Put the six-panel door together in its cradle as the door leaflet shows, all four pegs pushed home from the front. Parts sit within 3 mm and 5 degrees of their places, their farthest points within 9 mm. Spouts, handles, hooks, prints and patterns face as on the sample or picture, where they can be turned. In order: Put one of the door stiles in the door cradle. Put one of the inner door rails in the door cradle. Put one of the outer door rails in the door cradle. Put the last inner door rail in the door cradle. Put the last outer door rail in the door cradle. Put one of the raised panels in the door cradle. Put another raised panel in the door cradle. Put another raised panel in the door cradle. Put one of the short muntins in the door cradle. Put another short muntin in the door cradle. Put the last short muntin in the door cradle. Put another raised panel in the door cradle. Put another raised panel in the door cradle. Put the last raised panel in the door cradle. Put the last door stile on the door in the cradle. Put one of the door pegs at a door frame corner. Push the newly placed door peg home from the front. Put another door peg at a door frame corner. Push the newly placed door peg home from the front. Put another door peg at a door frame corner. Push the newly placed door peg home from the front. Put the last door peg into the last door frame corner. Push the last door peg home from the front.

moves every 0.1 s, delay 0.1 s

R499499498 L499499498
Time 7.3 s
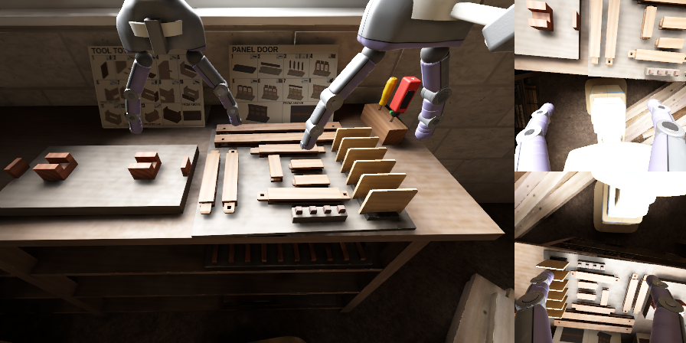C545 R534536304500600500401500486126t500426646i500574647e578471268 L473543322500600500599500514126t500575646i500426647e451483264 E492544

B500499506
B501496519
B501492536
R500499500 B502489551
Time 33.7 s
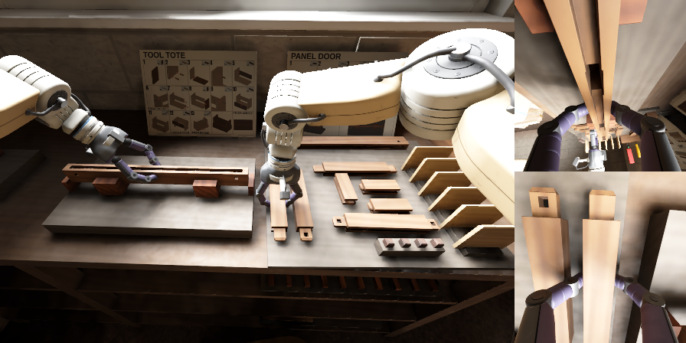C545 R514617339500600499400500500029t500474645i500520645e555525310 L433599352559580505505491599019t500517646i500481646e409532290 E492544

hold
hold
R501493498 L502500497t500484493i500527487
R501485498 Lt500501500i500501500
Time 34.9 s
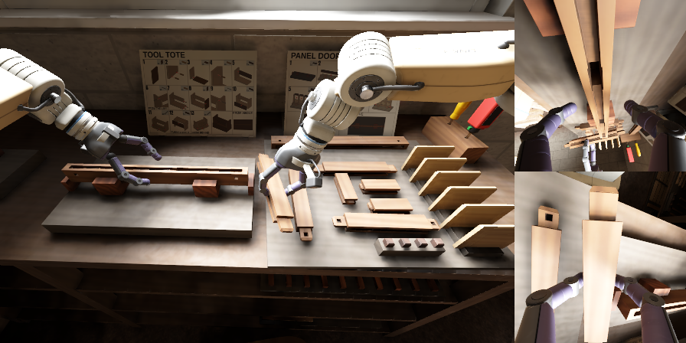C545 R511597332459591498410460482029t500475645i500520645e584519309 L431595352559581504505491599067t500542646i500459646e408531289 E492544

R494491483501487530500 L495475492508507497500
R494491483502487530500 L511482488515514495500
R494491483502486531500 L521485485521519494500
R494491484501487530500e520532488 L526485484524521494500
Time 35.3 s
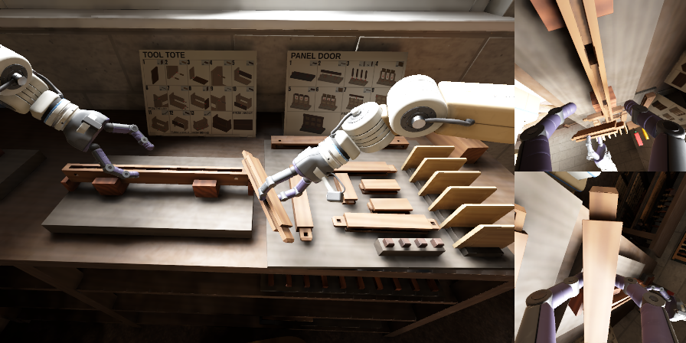C545 R507593325425565488442427465029t500475645i500520645e605533304 L431585349564576508519474595067t500542646i500458647e400524285 E492544

R493491484501487530500 L528484485526522493500
R493492484502487530500 L528486486526523492500
R493493485502488530500 L528487486525523492500
R493493485501488529500 L529487486525522492500
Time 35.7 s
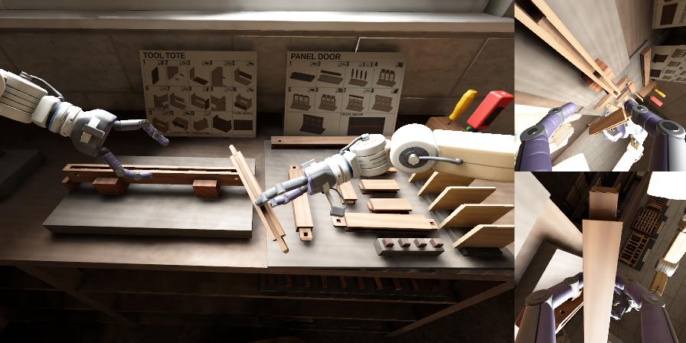C545 R504589318408528472487411456029t500475645i500520645e611547300 L443579344575565512543439567067t500542646i500458647e386526276 E492544

R493493485501489526500 L529486486525522492500
R494494487501491521500 L528486486525522493500
R495495491501493515500 L529487486525523493500
R497497494501496510500 L530486486525523492500
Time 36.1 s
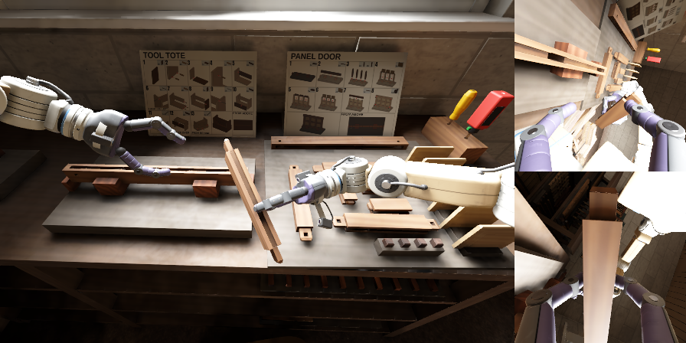C545 R501586312410495457525414455029t500475645i500520645e606561300 L456573338584553508551417522067t500542646i500458647e382529273 E492544

R499498496 L530486487525523492500
L529486487525523492500
R500498499500500500500 L528488488522520493500
L527491489519517494500
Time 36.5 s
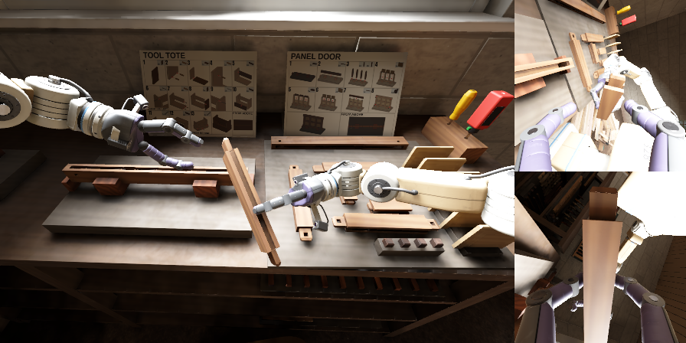C545 R500585311411490455532416455029t500475645i500520645e603565300 L469567332590543495540412473067t500542646i500458647e385530276 E492544

R500499499 L521497492511510497500
L516501495505504499500
L509501498
hold
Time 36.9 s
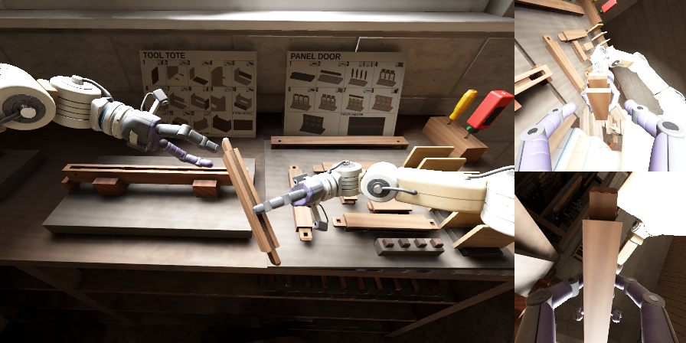C545 R500585311411490455532416456029t500475645i500520645e603565300 L478567330591540489532416455067t500542646i500458647e389530279 E492544

hold
L499499498
hold
hold
R499498499 L499499499
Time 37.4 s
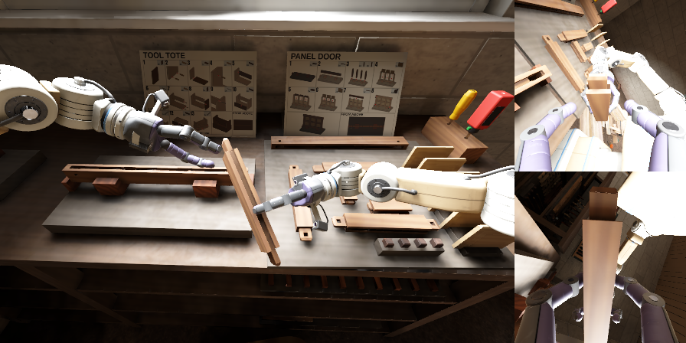C545 R500585311411490455532416456029t500475645i500520645e603565300 L478567330591540490532416456067t500542646i500458647e389530280 E492544

R498498499 L499499500
hold
hold
hold
L504501497501499498500t500495500i500505500
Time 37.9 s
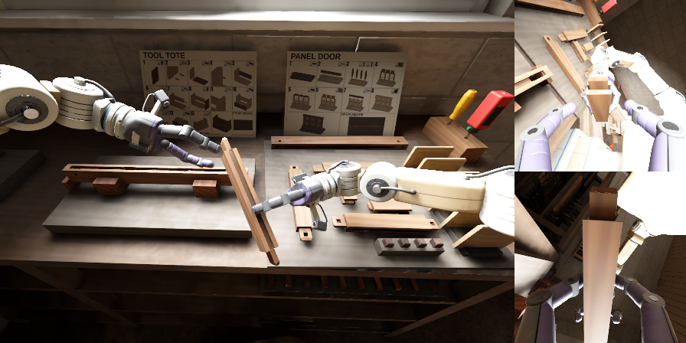C545 R500585312411490455532416456029t500475645i500520645e603565300 L478567330591540490532416456067t500542646i500458647e389530280 E492544

L509505495501498496500
L517509494502497496500t500495500i500505500
L522511494502496496500t500495500i500505500
L519508495t500495500i500505500
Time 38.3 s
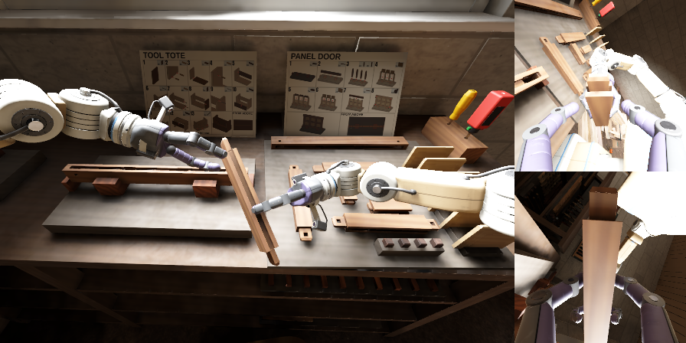C545 R500585312411490455532416456029t500475645i500520645e603565300 L482570329593537493530416455058t500537646i500463647e388534280 E492544

L513505497501499499500t500495500i500505500
L507501498t500495500i500505500
Lt500494500i500505500
Lt500494500i500505500
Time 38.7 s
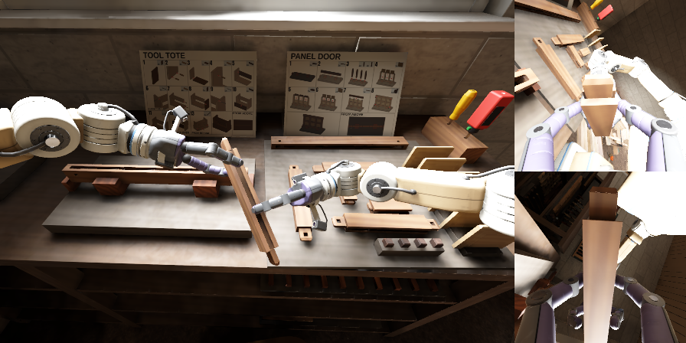C545 R500585312411490455532416456029t500475645i500520645e602565300 L488572328594535495529416455048t500532646i500467647e390538281 E492544

Lt500494500i500505500
Lt500494500i500505500
Lt500499500i500505500
L500499499t500493498i500509498
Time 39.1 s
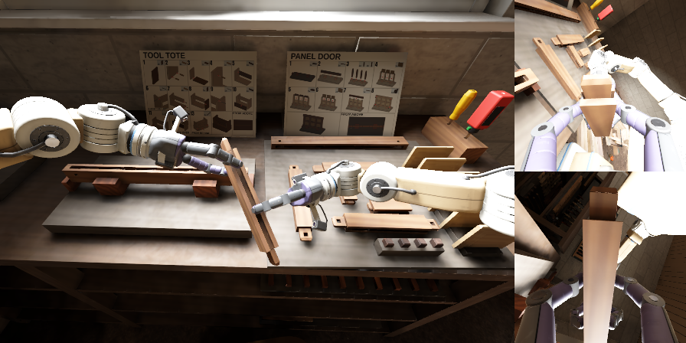C545 R500585312411490455532416456029t500475645i500520645e602565300 L488572328594534495529416454035t500525647i500474647e390538281 E492544

Lt500480492i500528489
Lt500468485i500542478
Lt500466482i500545473
Lt500466483i500545474
Lt500467483
Rt500524491i500465483
Rt500509498i500487496
Rt500499500i500501500
Rt500497500i500503500
